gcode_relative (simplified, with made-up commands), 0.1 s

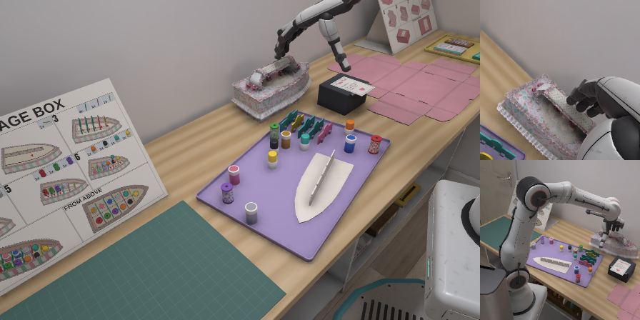R 544 -357 178, -1 1 -100, 98 -19 -2, 136, tips 21 -37 162, 30 168 164, 6 169 164, -18 169 160, -40 165 132. Base. Camera 327 534 570, 36 -68 -64, -90 -42 -5

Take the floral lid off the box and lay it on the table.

G91 G1 X20.2 Y-10.7 Z-1.0 A-0.2 B-0.4 C-1.7 S136.3
